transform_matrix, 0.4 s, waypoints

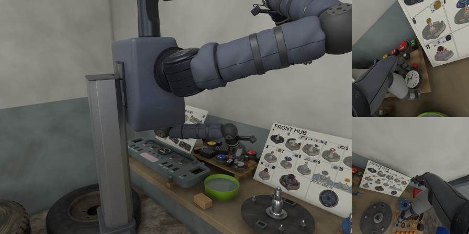R 490 -165 1439, 0 0 -100, 100 0 0, 96, tips 15 -12 123, 21 106 124, 4 106 125, -13 107 122, -28 104 102. L 515 109 936, 0 0 -100, -85 -53 0, 43, tips 15 -7 124, 15 -87 125, 6 -44 74, -10 -40 66, -21 -39 60. Base. Camera -215 -794 1492, 39 88 -27, 91 -41 -3
right matrix: 0.001 1.000 -0.001 0.490 1.000 -0.001 0.000 -0.165 0.000 -0.001 -1.000 1.439; gripper: 0.096; thumb: 0.015 -0.012 0.123; index: 0.021 0.106 0.124; middle: 0.004 0.106 0.125; ring: -0.013 0.107 0.122; little: -0.028 0.104 0.102
left matrix: 0.531 -0.847 0.000 0.515 -0.847 -0.531 0.002 0.109 -0.002 -0.001 -1.000 0.936; gripper: 0.043; thumb: 0.015 -0.007 0.124; index: 0.015 -0.087 0.125; middle: 0.006 -0.044 0.074; ring: -0.010 -0.040 0.066; little: -0.021 -0.039 0.060
base: 0.000 0.000 0.000

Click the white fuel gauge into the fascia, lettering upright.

right matrix: 0.001 1.000 -0.001 0.490 1.000 -0.001 0.000 -0.166 0.000 -0.001 -1.000 1.438
left matrix: 0.531 -0.847 0.001 0.515 -0.847 -0.531 0.002 0.109 -0.001 -0.002 -1.000 0.935; gripper: 0.034; thumb: 0.015 -0.013 0.124; index: 0.015 -0.077 0.125; middle: 0.006 -0.044 0.075
